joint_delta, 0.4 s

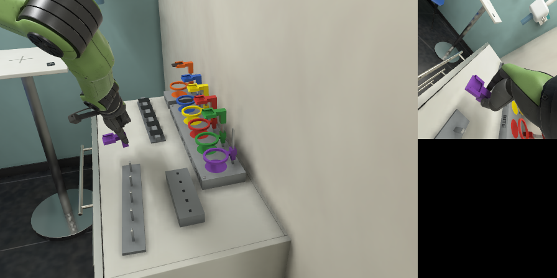R joints -52 76 112 -14 40, 318 -403 78, 16 -25 -96, 84 54 0, 5, tips 15 32 124, 16 60 125, 7 44 64, -10 42 56. Torso joints 885. Base. Camera -431 -826 602, 82 19 -54, 23 -97 0

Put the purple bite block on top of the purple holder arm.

R483553446594534495t502512497i501489496m500501499r500501500 B500500500
